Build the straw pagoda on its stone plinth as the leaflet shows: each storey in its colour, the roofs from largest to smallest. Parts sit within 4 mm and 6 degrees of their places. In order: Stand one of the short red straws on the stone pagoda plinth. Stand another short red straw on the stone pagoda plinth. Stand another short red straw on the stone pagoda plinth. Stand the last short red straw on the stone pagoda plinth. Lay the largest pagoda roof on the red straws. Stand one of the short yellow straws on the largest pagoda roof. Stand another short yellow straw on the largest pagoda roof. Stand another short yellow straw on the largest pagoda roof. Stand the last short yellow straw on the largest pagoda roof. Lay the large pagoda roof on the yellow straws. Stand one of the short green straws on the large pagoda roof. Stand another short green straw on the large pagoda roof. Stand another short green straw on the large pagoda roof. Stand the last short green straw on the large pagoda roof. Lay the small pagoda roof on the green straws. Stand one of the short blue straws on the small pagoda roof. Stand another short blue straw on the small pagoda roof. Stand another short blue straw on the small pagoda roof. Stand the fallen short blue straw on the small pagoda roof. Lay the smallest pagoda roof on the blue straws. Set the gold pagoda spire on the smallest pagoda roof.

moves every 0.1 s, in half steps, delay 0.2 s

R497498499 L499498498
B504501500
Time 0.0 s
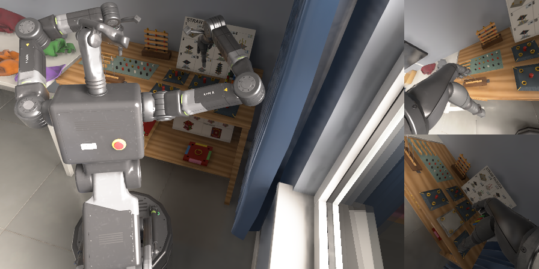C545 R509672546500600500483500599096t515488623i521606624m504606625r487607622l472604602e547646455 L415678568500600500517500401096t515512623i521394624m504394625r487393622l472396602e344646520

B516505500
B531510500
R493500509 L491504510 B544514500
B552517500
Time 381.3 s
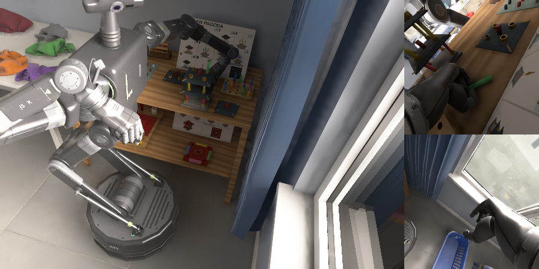C545 R456650393500600499599499485023t515520625i515573625m507544574r490540566l478539559e366636370 L526752613490599511573500568002t518467606i518443608m507457574r490460566l478461560e488667608

Lt500497499m500500497r500500497l501499497
Lm500500497r500500497
Lm500500497r500500497l500500498
Lm500500497r500500497l500500498
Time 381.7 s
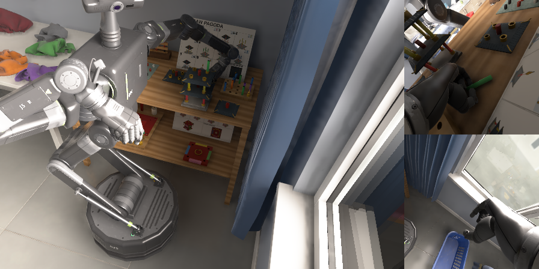C545 R456650393500600499599500485023t515520625i515573625m507544574r490540566l478539559e366636370 L526752613490599511573500568001t518466606i519443607m507457570r490460562l479460556e488667608

hold
Lm500500497r500499498l500499498
L502496499
L502492499e503490501
L501486497m500499499r499498499
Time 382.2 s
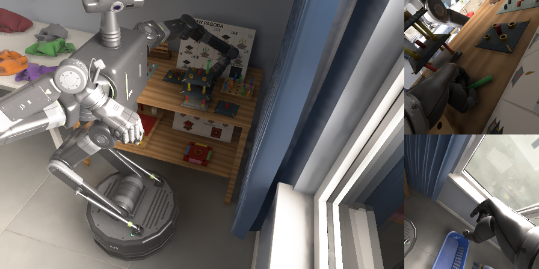C545 R456650393500600499599499485023t515520625i515573625m507544574r490540566l478539559e366636370 L526752613490599511573500568001t518466606i519443607m507457566r490460559l479460553e488667608

L501482497
L500480500
L502480499
L502480499
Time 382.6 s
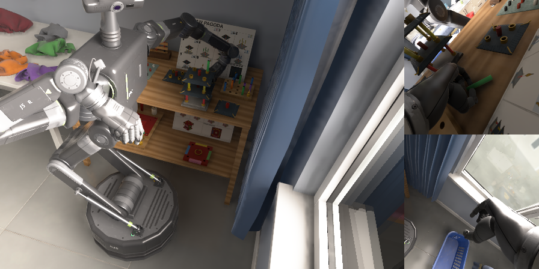C545 R456650393500600499599500485023t515520625i515573625m507544574r490540566l478539559e366636370 L526750613490599511573500568001t518466606i519443607m507456564r490458557l478459552e488665608

L502482499
L502486499
L501494497
hold
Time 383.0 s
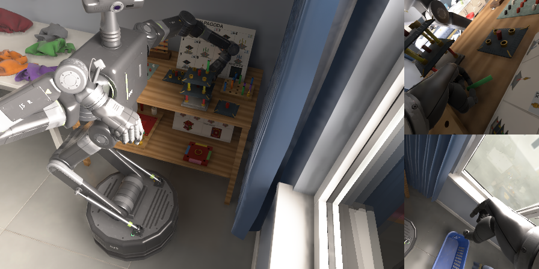C545 R456650393500600499599499485023t515520625i515573625m507544574r490540566l478539559e366636370 L526746613491599511573500568001t518466606i519443607m507456564r490457557l478459552e486663610

hold
L502482499
L502464499502498499500
L503444497504496499500
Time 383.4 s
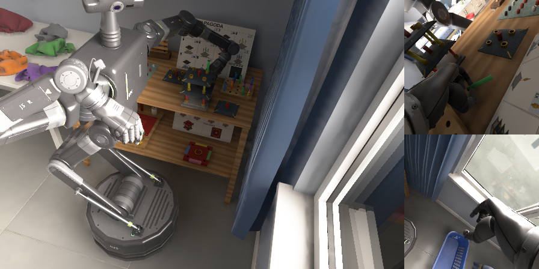C545 R456650393500600499599500485023t515520625i515573625m507544574r490540566l478539559e366636370 L526745613490599511573500568001t518466606i519443607m507456564r490457557l478459552e486663610

L502432493504496499500
L499422485503498497500
L497416480500498496500
L492414473498498494500
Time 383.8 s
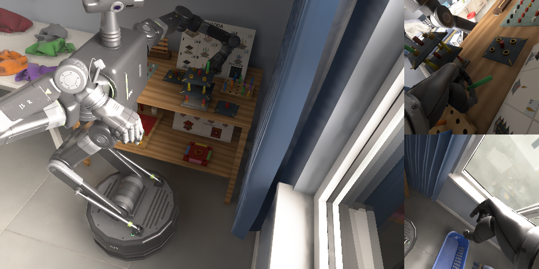C545 R456650393500600499599499485023t515520625i515573625m507544574r490540566l478539559e366636370 L526733613491599513572497570001t518466606i519443607m507456564r490457557l478459552e482659613

L490416467495498493500
L486420463493500492500
L484422457490502491500
L480424454488502490500
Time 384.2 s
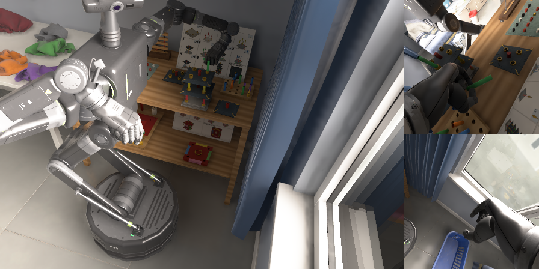C545 R456650393500600499599500485023t515520625i515573625m507544574r490540566l478539559e366636370 L524716607497599511571495570001t518466606i519443607m507456564r490457557l478459552e474653617

L478428448483502489500
L476434447480504486500
L473438446477504483500
L471446447473504480500e444496510
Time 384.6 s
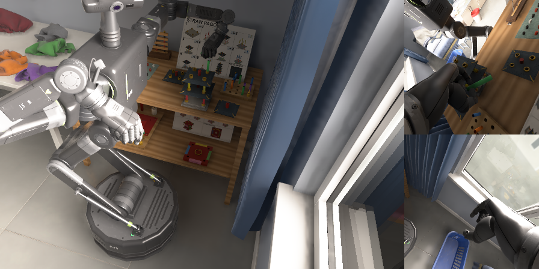C545 R456650393500600499599500485023t515520625i515573625m507544574r490540566l478539559e366636370 L520700597505600501572496570001t518466606i519443607m507456564r490457557l478459552e465650619

L474454448471504481500
L476462453469504480500
L476470460469504480500
L478476465469502480500
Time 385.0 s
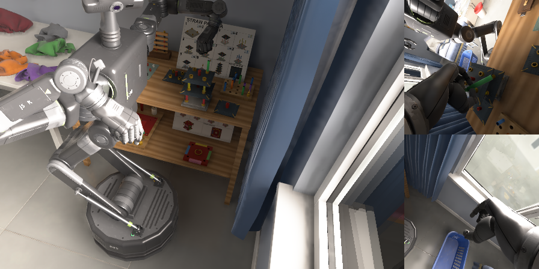C545 R456650393500600499599499485023t515520625i515573625m507544574r490540566l478539559e366636370 L514689585519597482573498568001t518466606i519443607m507456564r490457557l478459552e454648621

L481482471471502479500
L482486475470502477500
L483490479470502477500
L485496484470502477500
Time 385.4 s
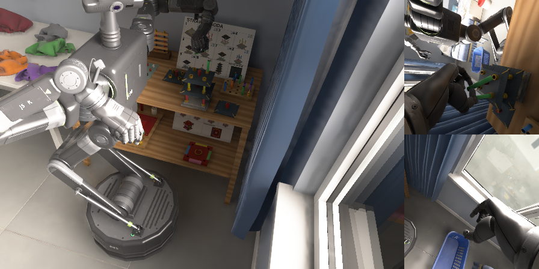C545 R456650393500600499599500485023t515520625i515573625m507544574r490540566l478539559e366636370 L510685578533586462575501567001t518466606i519444607m507456564r490457557l478459552e443648622

L487500488470502477500
L488502492471500479500e457524493
L489504493473500478500e454534492
L490506497472500476500e460548490
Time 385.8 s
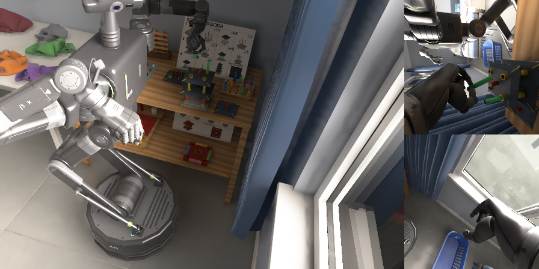C545 R456650393500600499599499485023t515520625i515573625m507544574r490540566l478539559e366635370 L507683574546570445576502565001t518466606i519444607m507456564r490457557l478459552e432650621

L491508499472500476500e463556488
L493510503473500478500e468560484
L494510502475500479500e477564483
L495512504478500481500e480562482
